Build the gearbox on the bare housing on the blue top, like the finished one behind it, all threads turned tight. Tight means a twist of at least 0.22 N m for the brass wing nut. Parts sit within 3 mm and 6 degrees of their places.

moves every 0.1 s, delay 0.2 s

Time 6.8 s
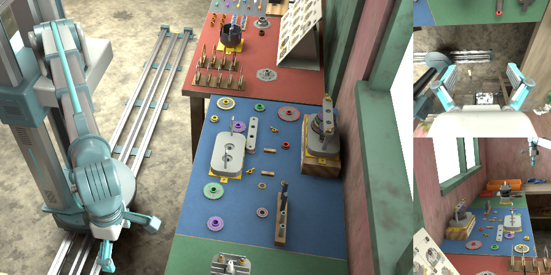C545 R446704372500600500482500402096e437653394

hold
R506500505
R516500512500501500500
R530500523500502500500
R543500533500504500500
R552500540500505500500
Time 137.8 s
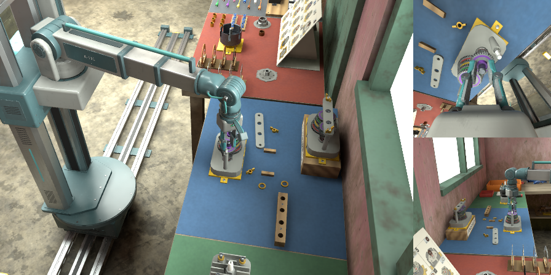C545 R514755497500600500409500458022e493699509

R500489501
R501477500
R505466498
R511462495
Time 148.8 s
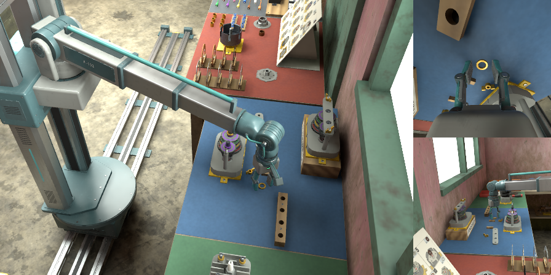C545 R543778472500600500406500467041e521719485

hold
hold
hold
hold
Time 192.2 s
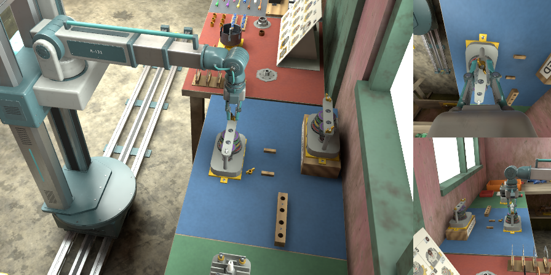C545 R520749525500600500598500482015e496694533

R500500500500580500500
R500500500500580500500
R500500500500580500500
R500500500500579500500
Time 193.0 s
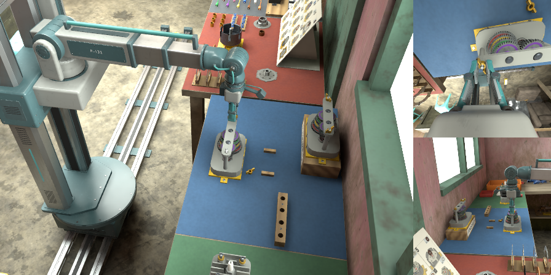C545 R520749525500600500460500408015e496694534

R500500500500579500500
R500500500500580500500
R500500500500580500500
R500500500500580500500
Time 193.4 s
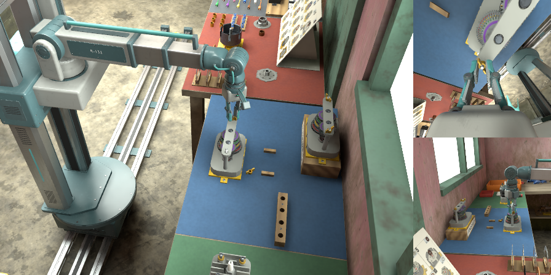C545 R520749525500600500404500474015e496694534

R500500500500579500500
R500500500500579500500
R500500500500579500500
R500500500500579500500
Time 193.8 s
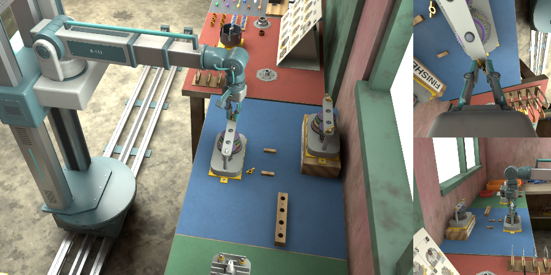C545 R520749525500600500419500559015e496694534

R500500500500575500500
R500500500500555500500
R500500500500531500527
hold
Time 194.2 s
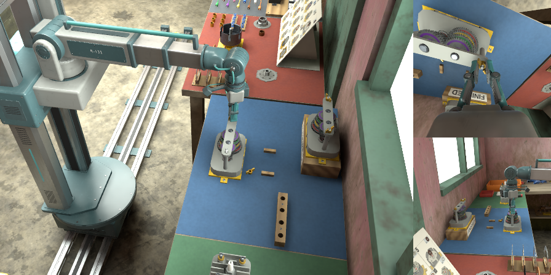C545 R519749525500600500493500600015e496694534

hold
hold
hold
hold
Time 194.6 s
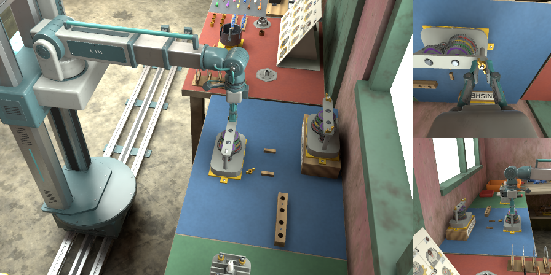C545 R519749525500600500511500599015e496694534

hold
hold
hold
hold
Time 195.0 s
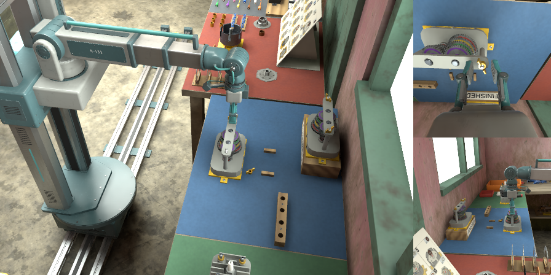C545 R519749525500600500511500599042e496694534

hold
R500500500500475500500
R500500500500450500500
R500500500500431500500
R500500501500424500500
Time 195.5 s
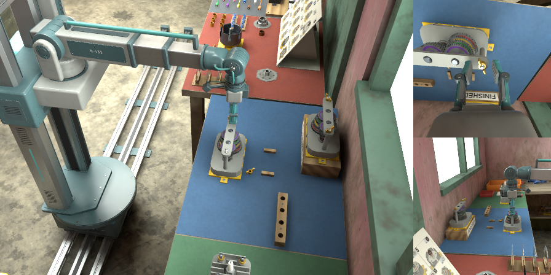C545 R519749525500600500498500600042e496694534

R500500500500422500500
R500500500500421500500
R500500500500421500500
R500500500500421500500
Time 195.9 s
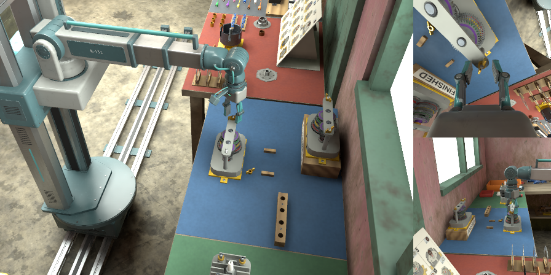C545 R519749526500600500424500565042e496694534

R500500500500421500500
R500500500500421500500
R500500500500421500500
R500500500500425501500
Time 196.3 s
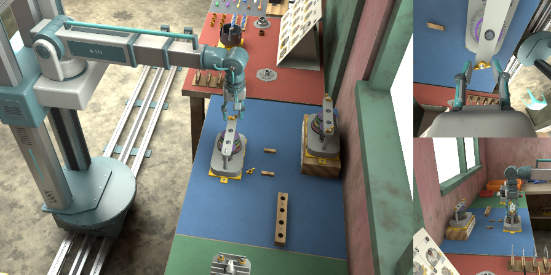C545 R519749525500600500402500481042e496694534

R500500500500446501500
R500500500500470500500
hold
R500500500500497500500
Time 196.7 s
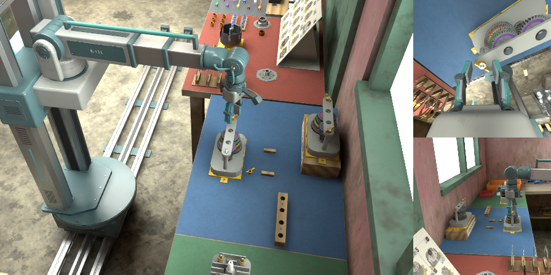C545 R519749525500600500442500419042e496694534

hold
hold
R500500500500500500465
hold
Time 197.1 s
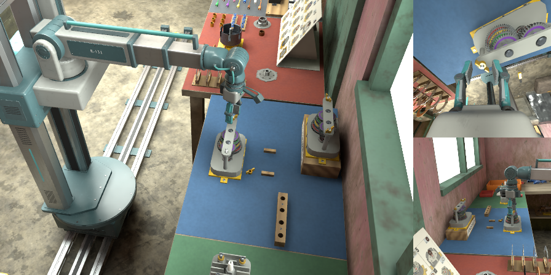C545 R520749525500600500447500415042e496694534

hold
hold
hold
hold
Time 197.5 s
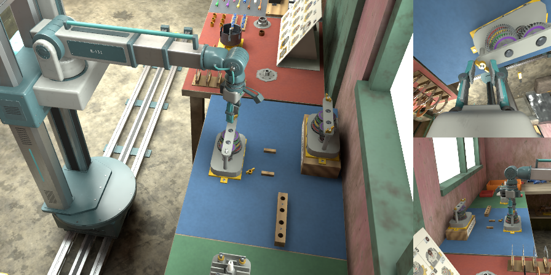C545 R519749525500600500447500415027e496694534

hold
hold
R500500500500505500500
R500500500500514500500
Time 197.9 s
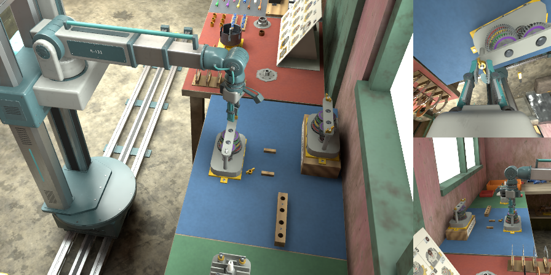C545 R519749525500600500447500415015e496694534

R500500500500522500500
R500500500500526500500
R500500500500528500500
R500500500500529500500
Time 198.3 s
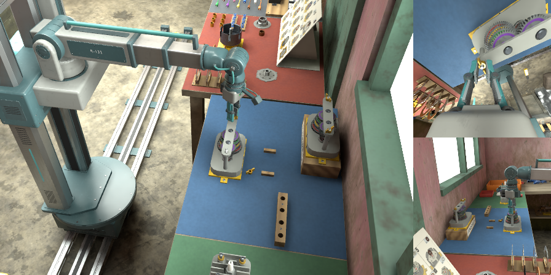C545 R519749525500600500435500424015e496694534

R500500500500499500500
hold
hold
hold
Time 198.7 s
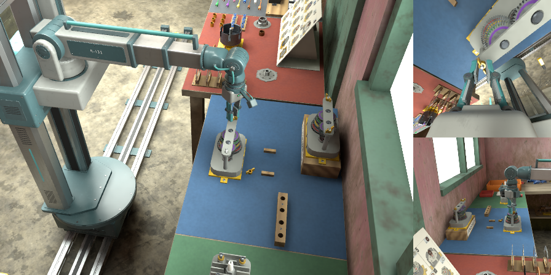C545 R519749525500600500422500437015e496694534

hold
R500500500500499500517
hold
hold
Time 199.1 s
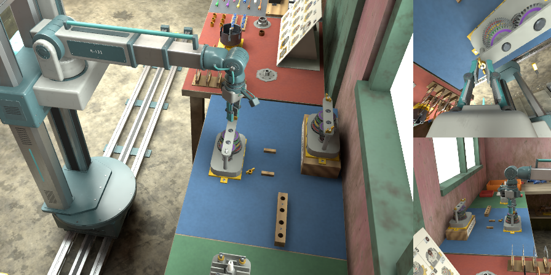C545 R519749525500600500427500432014e496694534

R500498500
R500489500500498500500
R501478497500496500500
R504472489500490500500
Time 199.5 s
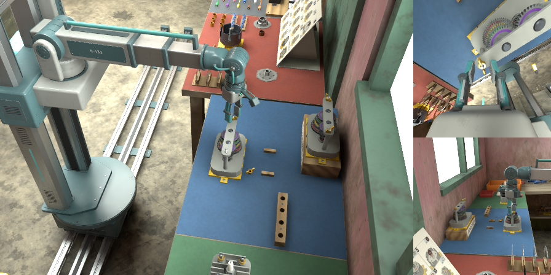C545 R519749525500600500427500431032e496694534

R509474478500483500494
R515488463500472500500
R520501452500463500500
R521514446500456500500
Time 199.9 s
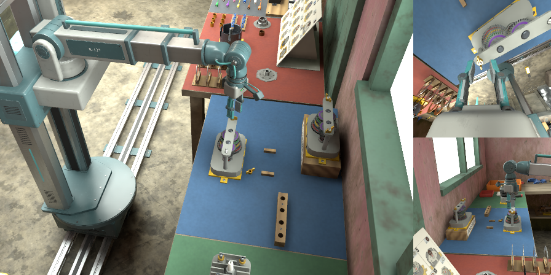C545 R521741521500600500437500423031e497687531

R521521446500452500500
R520528449500450500500
R519535452499450500500
R517543458499451500500
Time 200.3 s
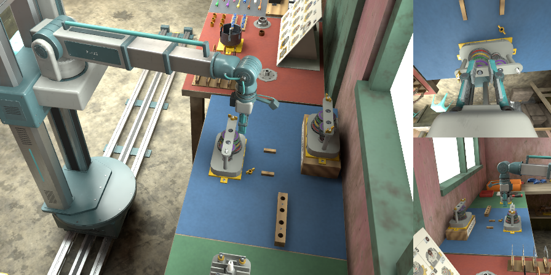C545 R528745504500600501481501402026e504689516

R514548464499455500500
R510546476500464500500
R505539485500474500500
R502528493500484499500
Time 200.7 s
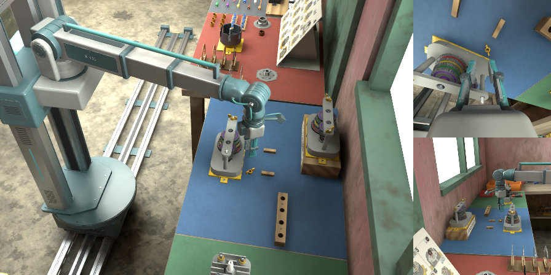C545 R533759490500600500534500406026e510700503

R501517497
hold
R500504500500499500500
hold
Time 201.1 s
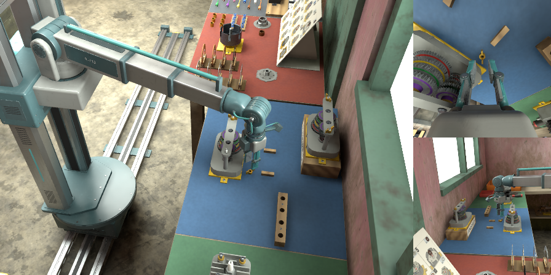C545 R534768487500600500551500414026e512710499

hold
hold
R500507500
R500515500
R501521500
